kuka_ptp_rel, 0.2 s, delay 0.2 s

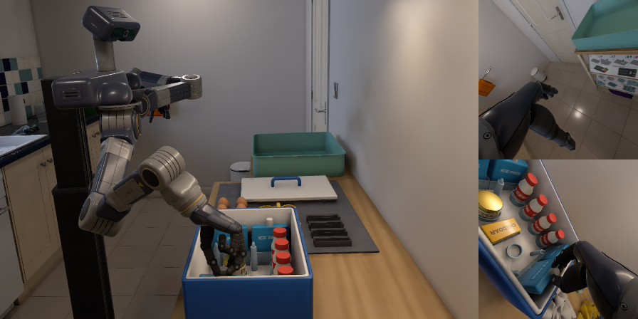R joints 96 57 -37 74 57 -89 -60, 308 -684 176, -4 -29 -96, 99 10 -7, 9, tips 15 34 124, 24 59 125, 6 57 125, -10 43 56, -22 42 51. L joints 41 98 80 99 -62 -101 -90, 162 627 273, 0 0 -100, -71 -71 0, 96, tips 15 12 123, 21 -106 124, 4 -106 125, -13 -107 122, -28 -104 102. Torso joints 640. Base. Camera 236 -1447 612, 14 95 -27, 99 -16 -4

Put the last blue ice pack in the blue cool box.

R: PTP_REL {A1 -0.30, A2 -2.20, A3 2.40, A4 -0.60, A5 -0.74, A6 0.48, A7 -2.52}
R: GRIP(0.0)
